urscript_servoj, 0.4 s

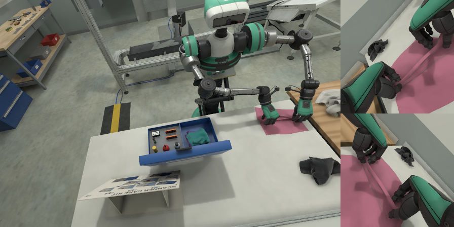R joints 79 -6 -97 78 -147 71 -101, 472 209 878, 9 1 -100, 95 29 9, 24, tips 10 6 125, 20 42 122, 5 46 123, -13 47 122, -28 49 109. L joints 44 83 -58 105 79 -37 1, 479 364 874, 0 -1 -100, -93 36 0, 0, tips 16 -41 123, 21 -55 125, 4 -55 124, -12 -51 122, -28 -53 109. Torso joints 280. Base. Camera 974 -364 1781, -62 -4 -78, 12 98 -14
servoj([1.3734, -0.1133, -1.6870, 1.3535, -2.5591, 1.2379, -1.7593]) # right
rq_move(192) # right
set_thumb([0.010, 0.006, 0.125]) # right
set_index([0.020, 0.042, 0.122]) # right
set_middle([0.005, 0.046, 0.123]) # right
set_ring([-0.013, 0.047, 0.122]) # right
set_little([-0.028, 0.049, 0.109]) # right
servoj([0.7743, 1.4468, -1.0038, 1.8348, 1.3858, -0.6524, 0.0190]) # left
rq_move(255) # left
set_thumb([0.016, -0.041, 0.123]) # left
set_index([0.021, -0.055, 0.125]) # left
set_middle([0.004, -0.055, 0.124]) # left
set_ring([-0.012, -0.051, 0.122]) # left
set_little([-0.028, -0.053, 0.109]) # left
set_torso([0.280])
set_base([0.000, 0.000, 0.0000])

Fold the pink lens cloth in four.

servoj([1.3815, -0.1076, -1.6853, 1.3673, -2.5600, 1.2437, -1.7542]) # right
rq_move(181) # right
set_thumb([0.011, 0.002, 0.125]) # right
set_middle([0.004, 0.046, 0.124]) # right
set_ring([-0.013, 0.048, 0.122]) # right
set_thumb([0.017, -0.049, 0.120]) # left
set_index([0.021, -0.049, 0.122]) # left
set_middle([0.004, -0.054, 0.124]) # left
